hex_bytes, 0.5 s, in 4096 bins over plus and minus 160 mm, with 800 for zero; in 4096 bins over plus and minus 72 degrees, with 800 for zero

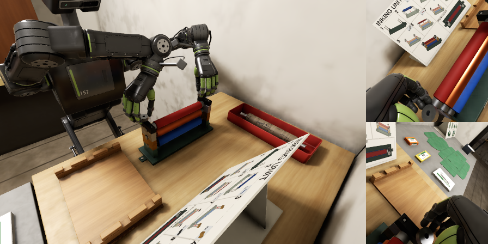R -117 339 479, 0 100 0, -58 0 -82, 31, tips 14 24 124, 23 70 126, 4 69 125, -13 67 121, -27 69 109. L 82 334 661, 0 100 1, -29 -1 96, 36, tips 15 -21 125, 21 -73 126, 4 -72 125, -12 -72 122, -27 -74 109. Base. Camera 1321, 2 60 80, 100 -3 0

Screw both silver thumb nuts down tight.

7F88038037FC7FE709A758028138007F17F87F67FF7E780D80080080080080080080B7FA7FD8008008009ED8297BE7FD80681D7F97F98137FA800800800800800800800800800
